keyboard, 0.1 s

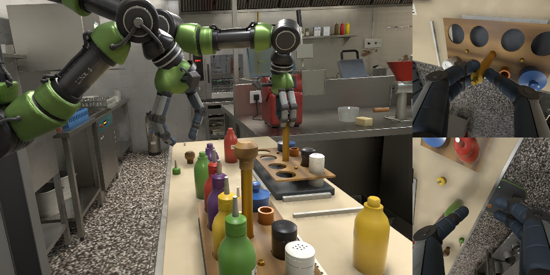R -60 131 593, 0 100 0, -82 0 -57, 38, tips 0 -28 145, 12 27 147, -12 26 146. L 215 162 809, 3 95 -30, -7 30 95, 8, tips 0 14 144, 12 -10 146, -12 -12 145. Base. Camera 1238, -1 23 97, 100 5 0

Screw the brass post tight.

L> e13 x8
